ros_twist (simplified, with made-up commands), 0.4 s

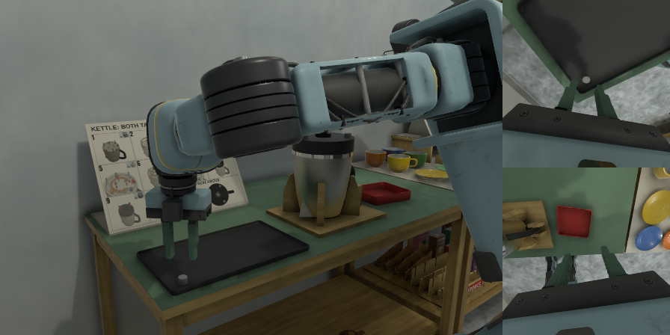R 394 -328 302, -1 0 -100, 1 -100 0, 54. L 425 485 66, -1 0 -100, -80 -59 0, 34. Base. Camera -159 874 395, 69 -68 -23, -70 -71 0

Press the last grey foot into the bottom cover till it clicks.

right_twist: {linear: {x: 0.000, y: 0.000, z: 0.000}, angular: {x: 0.00, y: 0.00, z: 0.00}}
right_gripper: {position: 0.054}
left_twist: {linear: {x: 0.001, y: -0.001, z: -0.022}, angular: {x: 0.00, y: 0.00, z: 0.21}}
left_gripper: {position: 0.034}
cmd_vel: {linear: {x: 0.000, y: 0.000}, angular: {z: 0.000}}
